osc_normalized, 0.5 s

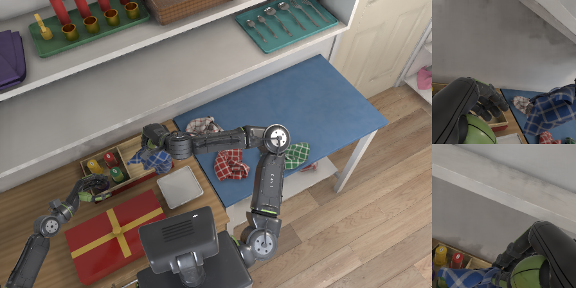R 492 -28 1185, 26 35 -90, 96 2 29, 0, tips 15 38 126, 22 52 126, 4 52 126, -12 47 122, -28 49 109. L 456 153 1101, -10 -93 -36, -99 10 0, 50, tips 15 -14 124, 21 -79 125, 3 -79 125, -12 -80 122, -28 -82 109. Base. Camera -220 8 2206, 50 -21 -84, -43 -90 -4

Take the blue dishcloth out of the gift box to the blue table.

[-0.048, -0.031, 0.119, 0.028, 0.019, 0.010, 0.99, 0.000, 0.000, 0.000, 0.000, 0.000, 0.000, 0.000, 0.000, 0.000, 0.000, 0.000, 0.000, 0.000, 0.000, 0.000, 0.007, -0.059, -0.006, -0.027, 0.008, 0.003, -0.04, 0.000, 0.000, 0.000, 0.000, 0.000, 0.000, 0.000, 0.000, 0.000, 0.000, 0.000, 0.000, 0.000, 0.000, 0.000, 0.000, 0.000, 0.000]
